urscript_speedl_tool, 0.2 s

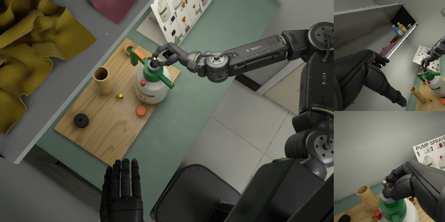R 35 776 392, -80 56 -21, -29 -6 96, 3, tips 12 31 104, 20 47 105, 5 48 105, -9 36 47, -18 35 43. L -15 502 1, -3 82 57, 5 57 -82, 81, tips 13 10 103, 18 -89 104, 3 -90 105, -11 -90 102, -24 -88 86. Base. Camera 1039, 9 96 28, 100 -9 0

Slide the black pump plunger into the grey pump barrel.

speedl(in_tool([0.000, 0.000, 0.000, 0.00, 0.00, 0.00]), a=5) # right
rq_move(235) # right
set_thumb([0.003, -0.027, 0.008]) # right
set_index([-0.002, 0.025, 0.005]) # right
set_middle([0.001, 0.024, 0.006]) # right
set_ring([0.000, 0.000, 0.000]) # right
set_little([0.000, 0.000, 0.000]) # right
speedl(in_tool([0.000, 0.000, 0.000, 0.00, 0.00, 0.00]), a=5) # left
rq_move(0) # left
set_thumb([0.000, 0.000, 0.000]) # left
set_index([0.000, 0.000, 0.000]) # left
set_middle([0.000, 0.000, 0.000]) # left
set_ring([0.000, 0.000, 0.000]) # left
set_little([0.000, 0.000, 0.000]) # left
set_base([0.000, 0.000, 0.00])
